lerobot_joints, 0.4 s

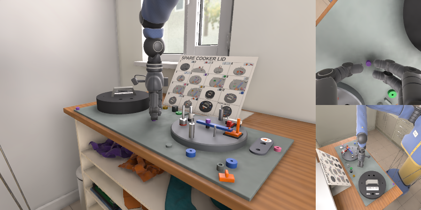R joints 102 26 -113 113 -68 2 114, 676 -51 26, 1 2 -100, 48 88 2, 23, tips 0 -24 159, 15 22 160, -15 21 160. Torso joints 716. Base. Camera 362 -701 278, 43 86 -27, 89 -45 -1
{"j1.pos": 102.0, "j2.pos": 25.7, "j3.pos": -113.3, "j4.pos": 112.5, "j5.pos": -68.2, "j6.pos": 2.4, "j7.pos": 114.1, "grip.pos": 15, "thumb_x.pos": 0.0, "thumb_y.pos": -23.6, "thumb_z.pos": 159.0, "index_x.pos": 15.2, "index_y.pos": 21.6, "index_z.pos": 160.0, "middle_x.pos": -15.2, "middle_y.pos": 21.4, "middle_z.pos": 160.1, "t1.pos": 716.3, "forward.pos": 0.0, "left.pos": 0.0, "turn_left.pos": 0.0}

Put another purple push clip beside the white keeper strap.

{"j1.pos": 100.5, "j2.pos": 25.8, "j3.pos": -113.2, "j4.pos": 112.3, "j5.pos": -68.1, "j6.pos": 0.4, "j7.pos": 123.2, "grip.pos": 15, "thumb_x.pos": 0.0, "thumb_y.pos": -24.3, "thumb_z.pos": 158.9, "index_x.pos": 15.2, "index_y.pos": 21.6, "index_z.pos": 159.9, "middle_x.pos": -15.2, "middle_y.pos": 20.9, "middle_z.pos": 160.0, "t1.pos": 716.4, "forward.pos": 0.0, "left.pos": -0.1, "turn_left.pos": 0.0}
